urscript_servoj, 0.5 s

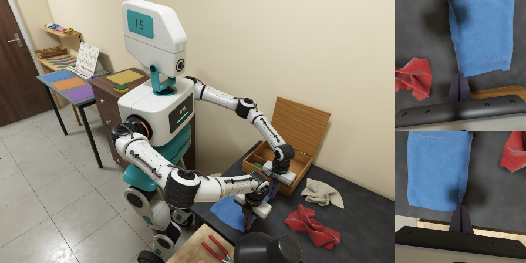R joints 93 26 -116 84 96 -67 -17, 505 -142 42, -1 0 -100, 95 -30 -1, 2. L joints 79 7 -92 53 83 -81 -61, 570 60 42, -1 1 -100, -95 30 1, 2. Torso joints 367. Base. Camera 543 -703 883, -35 74 -58, 91 42 0
servoj([1.6290, 0.4483, -2.0192, 1.4624, 1.6825, -1.1631, -0.2899]) # right
rq_move(251) # right
servoj([1.3786, 0.1268, -1.6040, 0.9308, 1.4516, -1.4187, -1.0604]) # left
rq_move(251) # left
set_torso([0.367])
set_base([0.000, 0.000, 0.0000])

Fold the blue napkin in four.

servoj([1.6792, 0.4586, -2.0365, 1.5167, 1.7027, -1.1666, -0.2589]) # right
rq_move(255) # right
servoj([1.4200, 0.1683, -1.6293, 1.0215, 1.4853, -1.4261, -1.0132]) # left
rq_move(255) # left
set_torso([0.368])
set_base([0.000, 0.000, -0.0001])
